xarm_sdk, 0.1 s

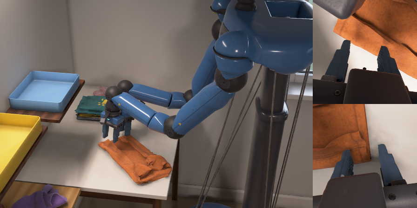R 522 -141 37, 3 12 -99, 65 -75 -7, 43. L 569 -35 72, 11 4 -99, -88 47 -8, 47. Base. Camera 228 1590 1232, 7 -86 -51, -100 -8 0
right.set_servo_cartesian([521.6, -140.5, 37.4, -176.0, -5.8, 40.6])
right.set_gripper_position(392)
left.set_servo_cartesian([569.1, -35.0, 71.9, -175.4, 4.8, -117.7])
left.set_gripper_position(422)
base.move(0.0, 0.0, 0.0)

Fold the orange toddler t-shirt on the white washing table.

right.set_servo_cartesian([521.3, -140.3, 36.3, -176.0, -5.9, 40.6])
left.set_servo_cartesian([587.2, -52.7, 61.6, -178.0, 4.8, -125.9])
